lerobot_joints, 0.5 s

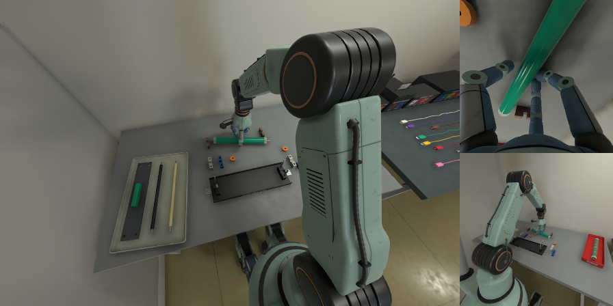R joints -3 26 94 0 49 18, 505 29 24, 0 1 -100, 97 -25 0, 28, tips 0 -49 147, 7 4 147, -7 4 147. Torso joints 153. Base. Head -14 56. Camera 51 193 591, 54 -14 -83, -24 -97 0
{"j1.pos": -3.1, "j2.pos": 25.9, "j3.pos": 93.8, "j4.pos": -0.4, "j5.pos": 48.8, "j6.pos": 17.9, "grip.pos": 19, "thumb_x.pos": 0.0, "thumb_y.pos": -49.1, "thumb_z.pos": 146.8, "index_x.pos": 7.3, "index_y.pos": 3.6, "index_z.pos": 146.6, "middle_x.pos": -7.4, "middle_y.pos": 3.6, "middle_z.pos": 146.8, "t1.pos": 152.5, "forward.pos": 0.0, "left.pos": 0.0, "turn_left.pos": 0.0, "pan.pos": -14.1, "tilt.pos": 56.0}

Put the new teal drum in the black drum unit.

{"j1.pos": -3.2, "j2.pos": 25.9, "j3.pos": 94.2, "j4.pos": -0.5, "j5.pos": 48.5, "j6.pos": 18.0, "grip.pos": 15, "thumb_x.pos": 0.0, "thumb_y.pos": -38.1, "thumb_z.pos": 147.8, "index_x.pos": 5.3, "index_y.pos": 2.7, "index_z.pos": 145.6, "middle_x.pos": -5.4, "middle_y.pos": 2.6, "middle_z.pos": 145.8, "t1.pos": 152.6, "forward.pos": -0.2, "left.pos": 0.0, "turn_left.pos": 0.0, "pan.pos": -14.1, "tilt.pos": 56.0}
